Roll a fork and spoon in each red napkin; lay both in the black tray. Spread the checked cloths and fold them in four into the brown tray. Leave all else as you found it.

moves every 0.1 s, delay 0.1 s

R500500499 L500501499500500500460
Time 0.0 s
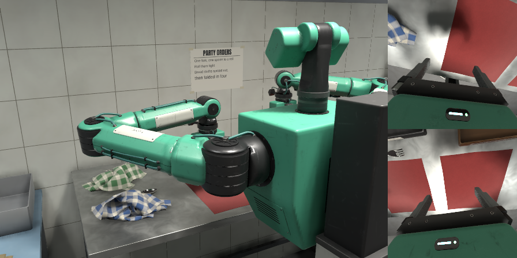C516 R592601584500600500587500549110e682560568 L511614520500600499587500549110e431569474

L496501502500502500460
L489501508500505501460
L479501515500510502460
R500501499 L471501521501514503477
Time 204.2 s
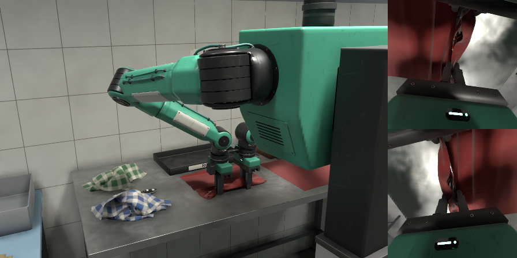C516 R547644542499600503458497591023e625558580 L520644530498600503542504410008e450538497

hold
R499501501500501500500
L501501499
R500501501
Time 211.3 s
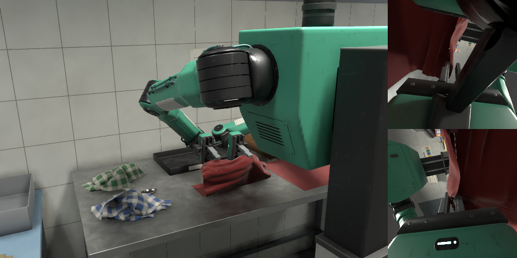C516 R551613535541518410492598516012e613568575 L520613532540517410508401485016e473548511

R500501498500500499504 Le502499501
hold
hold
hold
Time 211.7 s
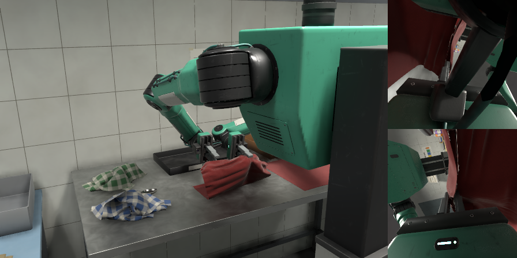C516 R551613535541517410492599515012e613568574 L519612533540517410508402485016e475545512

hold
hold
L500499500506499502530e491492497
L500497500514499506500e477483491
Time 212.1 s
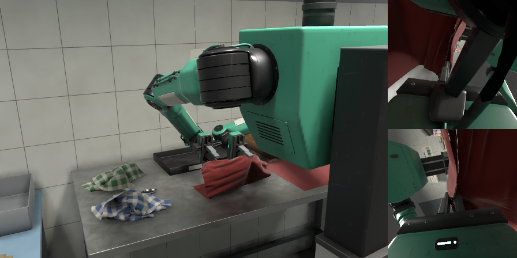C516 R551613535541517410492599515012e613568574 L519612533540517410508402484016e475545512

R500500499501500500504 L499495498521499509500e465475484
R500500499500500500500e499497501 L501494496527498511500e458473477
L502493496530497512500e458474474
L502492496530498512500e464469474
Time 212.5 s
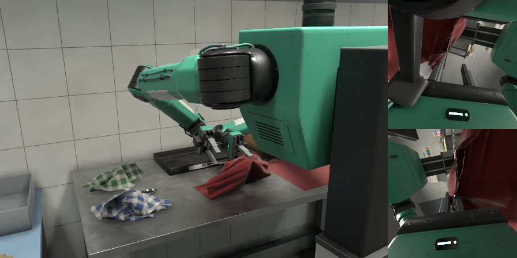C516 R551613535541517410492598516010e613568575 L519611532538547420520412457046e461536506

L503493494530498512500e472463479
R501500499500500500504 L504494493530498512500e479458480
L504496492529499511500e485460483
L503497492530499512500e491458485
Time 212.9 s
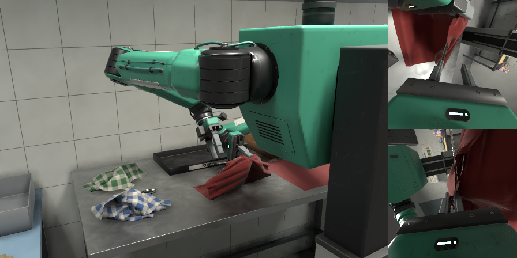C516 R551613535541517410493599515010e613567575 L520608531528583452535444425046e448520496

R500500499 L503497492530499512500e499457490
L504498491529499511500e505460494
L504498491529500511500e510465499
L504500490528501511500e511478504
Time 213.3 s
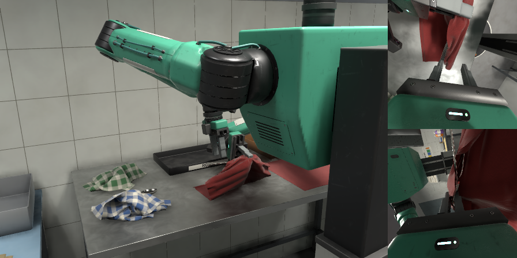C516 R551613535541517410493599515010e613567575 L521606528512599494542489410046e447502491

L505502491528501511500e509497509
L504502492529500510500
L504503493530501510500
L504503494531501511500
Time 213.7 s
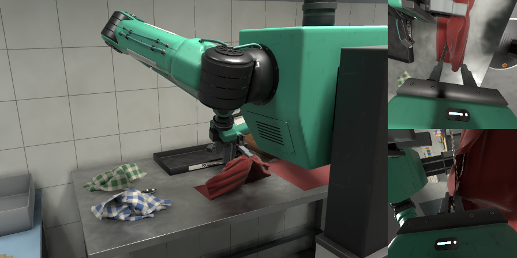C516 R551613535541517410492599515010e613567575 L523606523497594535539534414046e451500495

L505504494531502510500e512559521
Re499500500 L506504494531503510500e505579510
L504506494531503510500e503588499
L502508494532503511500e506585492
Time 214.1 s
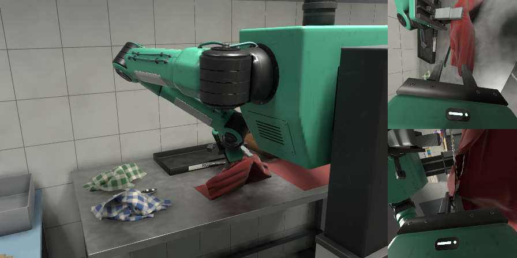C516 R551613535541517410492599515009e613567575 L525608521487567573528573438046e455525502

L502509495531504512500e508573487
L502511495530504513500e507563483
L502511496531504513500e501560472
L501511497530504513500e496554464
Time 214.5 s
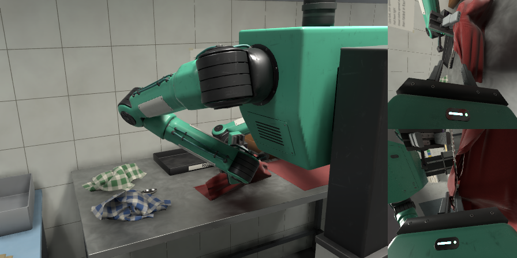C516 R551613535541517410492599515009e613567575 L526611518484526595512596476046e457557497

L500510497525504512500e496538470
L501508498519503510500e498524480
L502504499511502505500e499512490
hold
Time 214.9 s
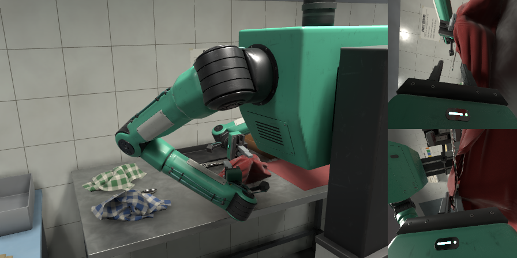C516 R551613535541517410493599515009e613567575 L526615517488487598495599512046e456575485

hold
hold
hold
hold
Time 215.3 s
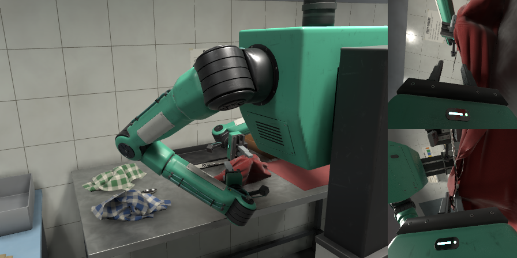C516 R551613535541517410492599515009e613567575 L527616517489483598494598516046e456576484

hold
hold
hold
hold
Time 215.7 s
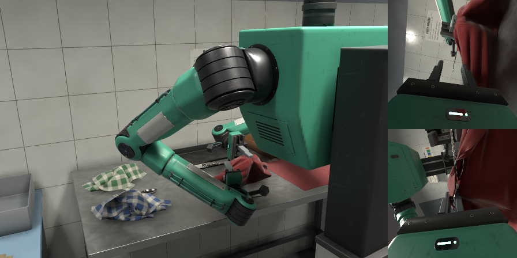C516 R551613535541517410492599515009e613567575 L527616517489483598494599516046e456576484

hold
hold
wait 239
L492501496497499499500e487499487
L482501491493498497500e474498471
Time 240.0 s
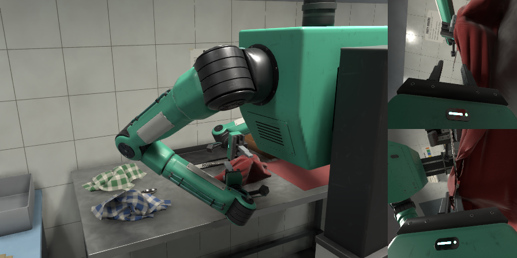C516 R551613535541517410492599515009e613567575 L526616517489484598494599515046e456576484

L472502486489497495500e464495457
L466502484486496493500e460490448
L467503488485495493500e462486449
L473504495485496494500e471484457
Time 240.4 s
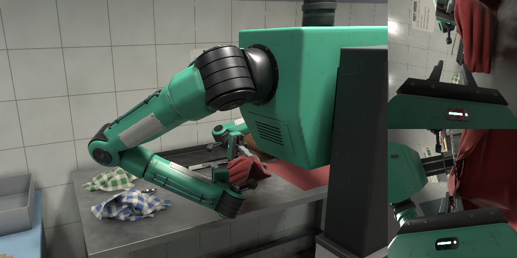C516 R551613535541517410493599515009e613567575 L513616512483503598502600497046e442574467

L479505501484496494500e478485465
R501501499501500501500 L484505506483496494500e483487473
R503502494507500503500 L487505508483496494500e487489478
R506503490513500506500 L487505508484496494500e489489481
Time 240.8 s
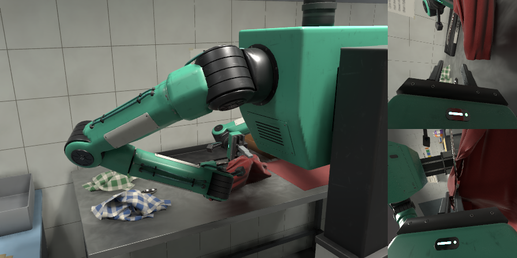C516 R551613535541519411492598517009e613567575 L504619513478529593511595472046e432568452

R507504489515500507500 L488505507484497495500e491489484
R506504489516500508500 L487505507483497495500
R506505489516500508500 L487505507483496494500
R505506489516500508500 L488505507483496494500
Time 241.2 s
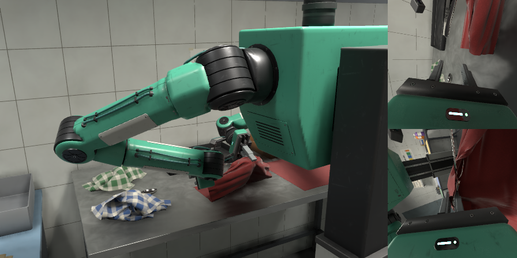C516 R553615530538543418482590539009e619562578 L498620517477553581521584451046e428563445

R506507489515501507500 L490505506484496495500
R506507489515501508500e511487505 L491504504483497495500
R505508491515500508500 L495503502483498494500
R505508491516500508500 L498501500483499494500
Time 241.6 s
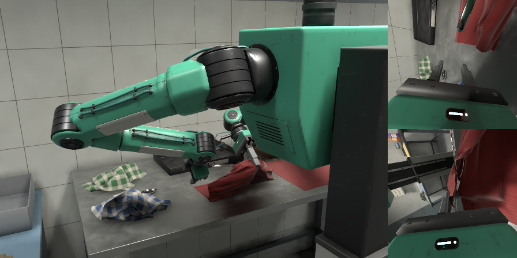C516 R555618526531565431473576559009e625557580 L494622520478573564530568433046e425555448

R505509491516500507500 L500500499483500494500e497477513
R505510491516500507500 L501499499483500494500
R504510492515500507500 L501499499483499494500
R504510493515500508500 L501500499482499494500
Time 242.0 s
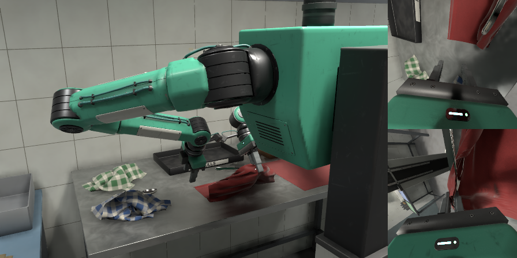C516 R557621522525581446467559573009e627553581 L493622520484587546536549420046e424546453

R504511493515500508500 L500499499482499494500
R504512493516500508500 L500498499483499494500
R503511494516500507500 L501498498483500494500
R503511495516500507500e493498501 L501498498483500494500
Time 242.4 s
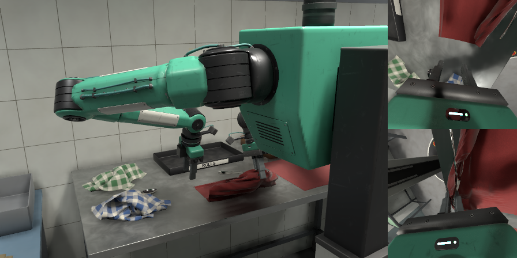C516 R558625520515593467462536585009e628552582 L493621520492597522540523411046e425540458

R503512496516499508500 L500498499487499495500
R502512496515499508500 L501499499491499496500
R502513496516500508500 L501500498495500498500
R502513496516500507500
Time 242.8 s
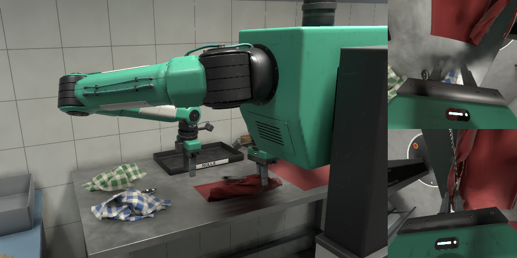C516 R559631518503600493458508591009e624553581 L494620520500600501542501409046e426537462

R501513497516500507500
R500513498516500508500
R501513499516500508500
R501512500516500508500
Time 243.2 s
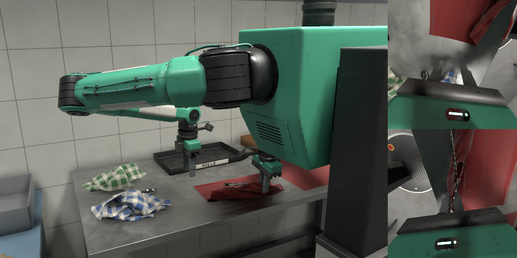C516 R559637517493598517459482589009e619560579 L494620520500600500542500409046e426537462

R500512500515500508500
R499512500514500507500e484516490
R500507500509500504500
hold
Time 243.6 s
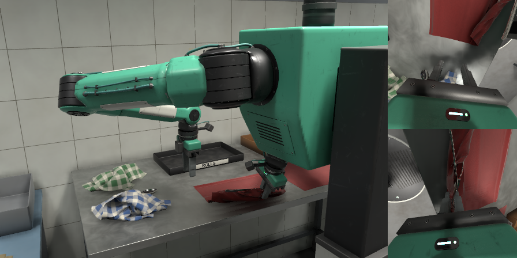C516 R559641517483591537462459583009e613567575 L494620520500600500542501409046e426537462

hold
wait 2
R500501499
hold
hold
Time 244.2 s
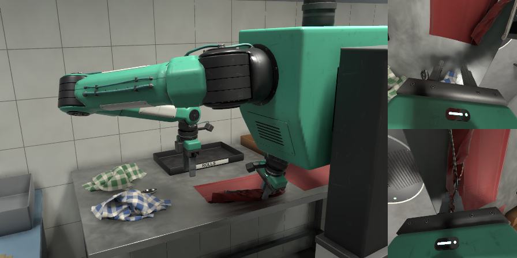C516 R559642517483591538462458583009e611568574 L494620520500600500542501409046e426537462

hold
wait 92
L501501499499500500494
L505501499496499499500
R501499500 L511502499493499498494
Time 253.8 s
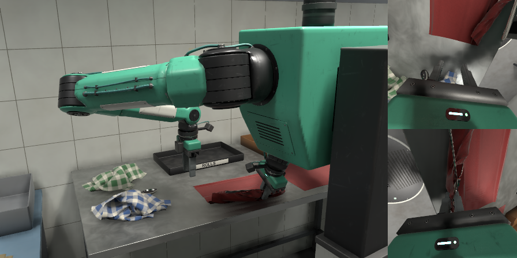C516 R559642517483591538462458583009e611568574 L494620520500600500542500409046e426537462

L518503499488499497500
R501499499 L523504499485499497500
R500498499 L526504499484499496500e517505531
L525504498484498496500
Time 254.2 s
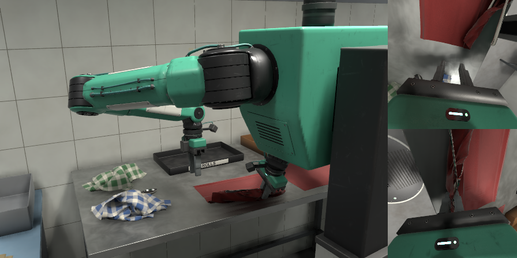C516 R559641517483591538462458583009e612568574 L501621519504599483543483411034e430539471

R501498499 L524503498483498496500
R501498499 L525503498483498496497
L525502499484498496500
R500499499 L525502499484499496500
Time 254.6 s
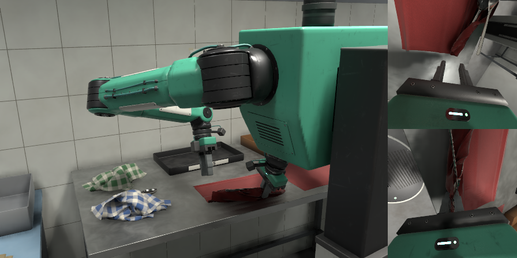C516 R559640517483591538462458583009e611568574 L511622519510591460544459420034e439544483

R500498499 L525502499483499496500
R500498499 L525502499484498496500
R501498500 L525502499484498495500
R501498499 L524503498484498495500
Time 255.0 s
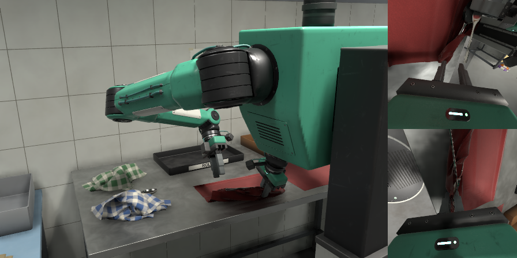C516 R559639517483591538462458583009e611568574 L522622519517577439542439433031e448551492

L523505496483498496500e524517514
R500499499 L522506493484499496500
R500499499 L521508490484499496500
R500498499 L519510488484498496500
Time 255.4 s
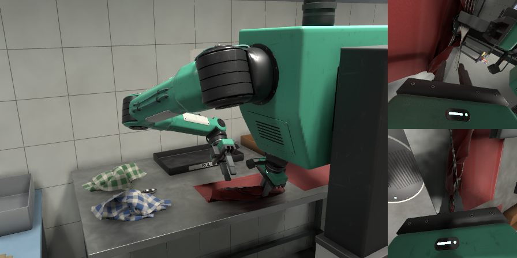C516 R559638517483591538462458583009e611567575 L532624517523559422539421452031e459559497

L515508490487498497500
R500499499 L511506493491499498500
L506503496
L503502498499500500500
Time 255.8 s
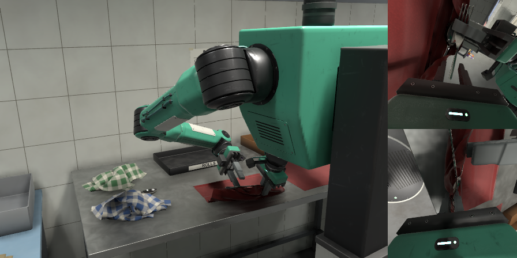C516 R559638517483591538462458583009e611567575 L538627514527542413536412469031e466567498

R500500500501500501500
hold
hold
hold
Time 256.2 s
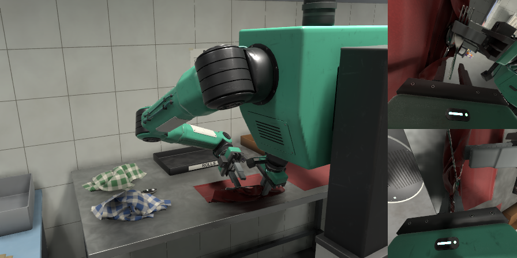C516 R559638517483591539462458582009e611567575 L539627513527540412536411471031e467568498

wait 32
L501500496500501498500
L503499493
L504501490501501498500
L504503489501500499500
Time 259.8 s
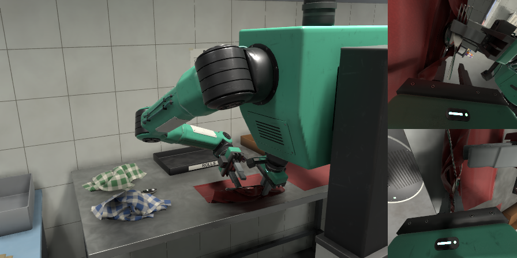C516 R559638517483591539462458582009e611567575 L540627512527540412534411470031e466568498

L504504489
L503504490
L502503493
hold
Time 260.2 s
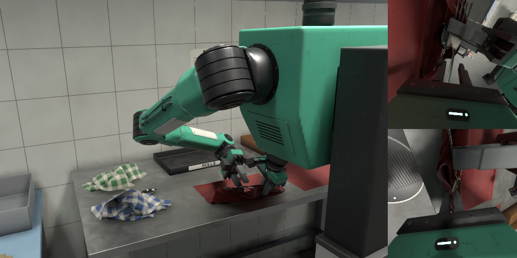C516 R559638517483591539462458582009e611567575 L541628508527540413533411469031e465570496

Le501497503
hold
hold
hold
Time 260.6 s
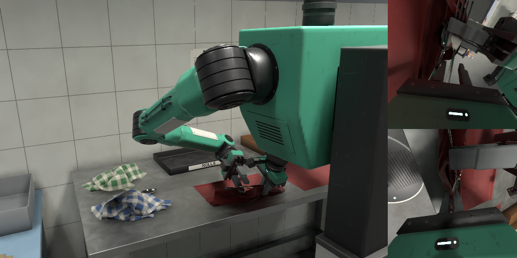C516 R559638517483591539462458582009e611567575 L541628507527540413533411470031e465569496

hold
L500501499500500500495
hold
hold
L500501499500500500495
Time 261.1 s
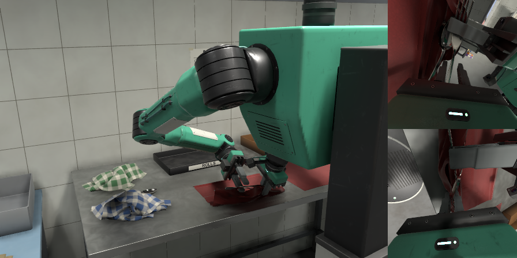C516 R559638517483591539462458582009e611567575 L541628507527540412533411470026e465569496

hold
L501500499500500500495
hold
L501501499500500500495
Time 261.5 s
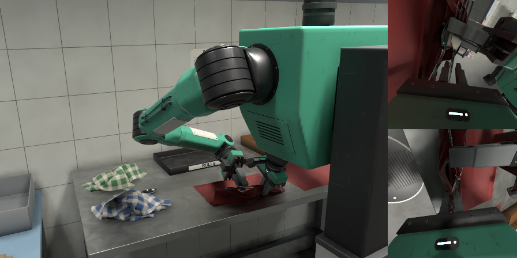C516 R559638517483591539462458582009e611567575 L541628507527540412533411470016e465569496

L500501499
L500501499500500500497
R500501499500500500504
L500500499500500500497
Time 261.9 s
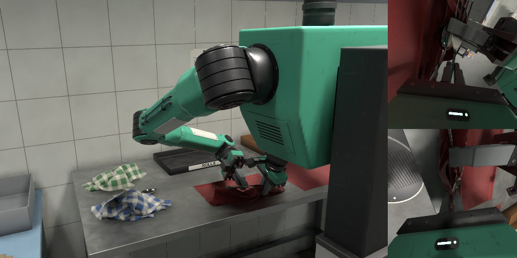C516 R559638517483591539462458582009e611567575 L541628507527540412533411470008e465569496

hold
hold
hold
R501501499
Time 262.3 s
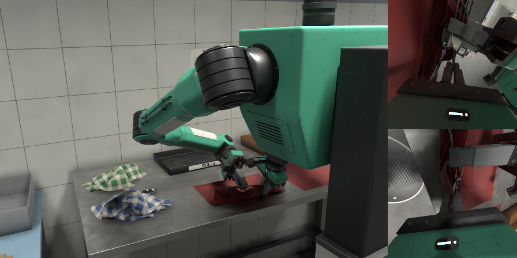C516 R559638517482591539462458582009e611567575 L541628507527540412534411470008e465569496

hold
hold
hold
hold
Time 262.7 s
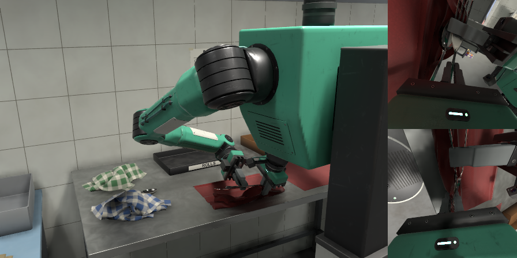C516 R559637517482591539462458582009e611567575 L541628507527540412534411470008e465569496

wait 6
R500501499500500500525
hold
hold
hold
hold
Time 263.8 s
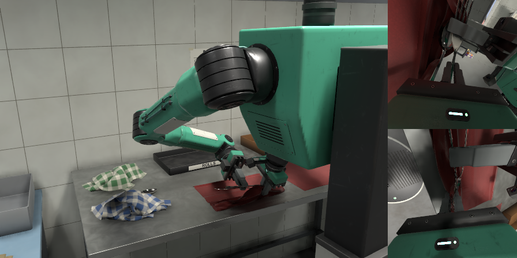C516 R559638517483591539463458582009e611567575 L541628507527540412534411470008e465569496

hold
hold
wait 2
R501497498
R503491496
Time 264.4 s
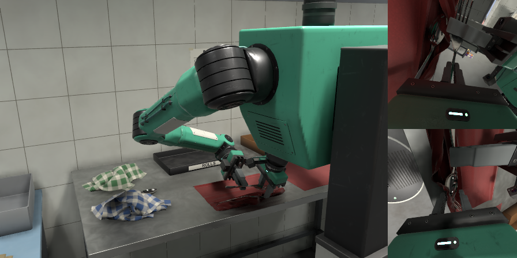C516 R559638517483591539462458582034e611567575 L541628507527540412533411470008e465569496

R504486493
R504484492
R503486493
R501488497e494494502
